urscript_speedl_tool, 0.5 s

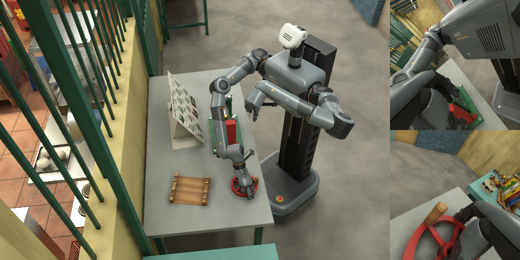R 131 1531 994, -1 100 0, 31 0 -95, 89, tips 17 -7 124, 28 97 126, 6 100 125, -13 40 67. L 179 1192 1195, -1 100 0, 2 0 -100, 42, tips 17 -17 123, 26 -76 125, 6 -77 124, -13 -40 67. Base. Camera 1547, -7 73 68, 100 9 0

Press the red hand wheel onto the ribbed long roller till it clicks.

speedl(in_tool([0.000, 0.000, 0.000, 0.00, 0.00, 0.00]), a=5) # right
rq_move(20) # right
set_thumb([0.000, -0.010, -0.001]) # right
set_index([-0.001, 0.010, 0.000]) # right
set_middle([0.000, -0.018, 0.000]) # right
set_ring([0.000, 0.000, 0.000]) # right
speedl(in_tool([0.000, 0.000, 0.000, 0.00, 0.00, 0.00]), a=5) # left
rq_move(142) # left
set_thumb([0.000, 0.000, 0.000]) # left
set_index([0.000, 0.000, 0.000]) # left
set_middle([0.000, 0.000, 0.000]) # left
set_ring([0.000, 0.000, 0.000]) # left
set_base([0.000, 0.000, 0.000])
